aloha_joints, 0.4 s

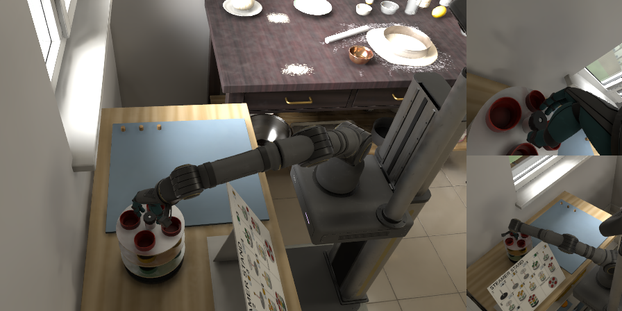R joints -41 54 -40 52 0 60 57, 638 160 200, 0 0 -100, 81 -58 0, 42, tips 12 12 105, 18 66 106, 3 67 105. Torso joints 561. Base. Camera 588 807 1095, -16 -68 -72, -99 15 8
[-0.724, 0.935, -0.690, 0.904, 0.008, 1.046, 0.994, 0.52, 0.012, 0.012, 0.105, 0.018, 0.066, 0.106, 0.003, 0.067, 0.105, 0.561, 0.000, 0.000, 0.000]

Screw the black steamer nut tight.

[-0.493, 0.698, -0.335, 1.187, 0.112, 0.661, 0.179, 0.52, 0.012, 0.012, 0.105, 0.018, 0.066, 0.106, 0.003, 0.066, 0.105, 0.561, 0.000, 0.000, -0.001]
